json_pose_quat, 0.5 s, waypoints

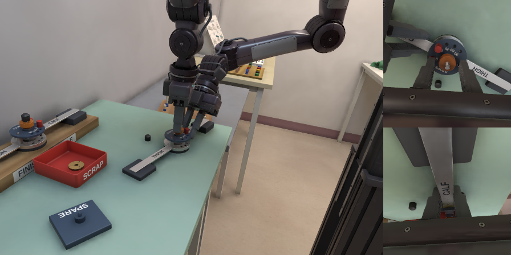R 365 -41 861, 12 57 -81, -98 20 0, 18. L 376 14 909, 0 0 -100, -19 98 0, 37. Base. Camera 173 656 1224, 23 -87 -43, -95 -30 11
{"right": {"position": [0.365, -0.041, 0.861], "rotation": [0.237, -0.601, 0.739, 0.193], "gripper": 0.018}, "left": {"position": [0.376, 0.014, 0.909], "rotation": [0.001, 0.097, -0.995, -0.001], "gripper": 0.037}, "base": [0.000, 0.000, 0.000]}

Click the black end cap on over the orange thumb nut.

{"right": {"position": [0.365, -0.040, 0.860], "rotation": [0.234, -0.598, 0.743, 0.188], "gripper": 0.000}, "left": {"position": [0.420, 0.015, 0.932], "rotation": [-0.002, 0.201, -0.980, -0.002]}}
